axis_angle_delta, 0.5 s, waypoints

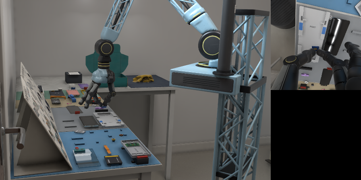R 532 246 898, 1 1 -100, 56 83 1, 0, tips 0 -12 176, 30 95 176, 0 11 178, -30 106 172. Base. Camera -504 1652 1336, 50 -84 -21, -85 -52 3

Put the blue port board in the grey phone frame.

position: -7.3 6.1 0.0; rotation: 0.00 0.00 1.00 37.0; gripper: 0.0; thumb: 0.0 1.0 -0.5; index: 0.0 0.0 0.0; middle: 0.0 -1.5 -0.7; ring: 0.0 0.2 -0.1
base: 0.0 0.0 0.0
